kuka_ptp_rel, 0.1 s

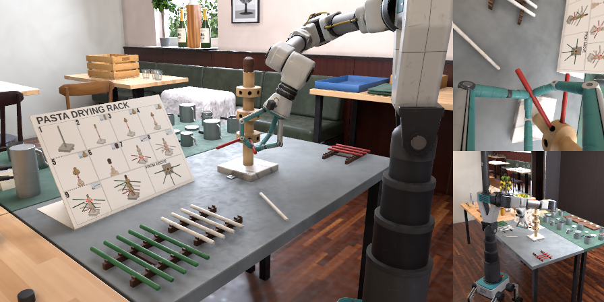R joints 81 54 -102 133 -136 67 -52, 429 -112 97, 44 16 -88, 72 -66 24, 4, tips 0 -5 167, 13 8 167, -5 2 167. Torso joints 368. Base. Camera 172 1029 470, 27 -92 -29, -96 -28 -1

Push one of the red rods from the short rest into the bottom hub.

PTP_REL {A1 0.04, A2 0.16, A3 -0.03, A4 -0.06, A5 0.06, A6 -0.15, A7 -0.18}
GRIP(0.0)
